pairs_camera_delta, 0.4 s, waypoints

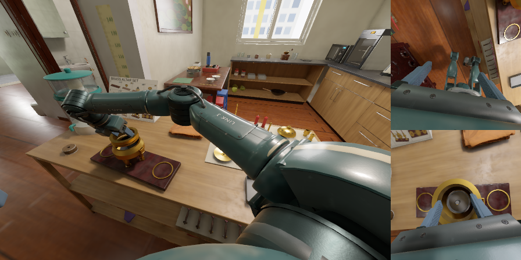R -302 18 551, 10 44 89, 98 12 -17, 66. L -299 106 131, 0 81 59, 80 -36 49, 110. Base. Head -37 36. Camera 523, 0 -81 -59

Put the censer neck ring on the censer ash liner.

R: position x=+0 y=+7 z=+4 rotation rx=+0.2 ry=+0.0 rz=+0.0 grip=+10 | L: position x=+0 y=+0 z=+0 | base forward=+0 left=+0 turn_left=+0.0 | head pan=+0.1 tilt=+0.0
